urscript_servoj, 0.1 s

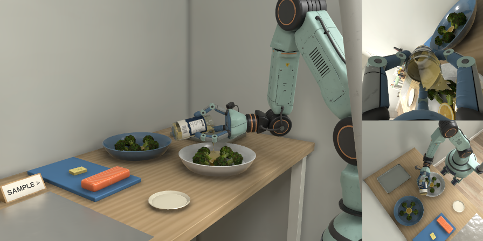R joints 26 21 139 114 88 12, 445 19 961, 76 65 -3, -3 -2 -100, 53, tips 0 -33 146, 29 18 146, -31 20 146. Torso joints 155. Base. Camera -208 927 1238, 61 -76 -23, -78 -62 -1
servoj([0.4582, 0.3631, 2.4191, 1.9850, 1.5434, 0.2041])
rq_move(159)
set_thumb([0.000, -0.033, 0.146])
set_index([0.029, 0.018, 0.146])
set_middle([-0.031, 0.020, 0.146])
set_torso([0.155])
set_base([0.000, 0.000, 0.0000])

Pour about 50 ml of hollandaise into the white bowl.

servoj([0.4528, 0.2538, 2.4195, 1.9458, 1.3757, 0.2711])
rq_move(185)
set_thumb([0.000, -0.004, 0.133])
set_index([-0.006, -0.003, 0.126])
set_middle([0.007, -0.003, 0.125])
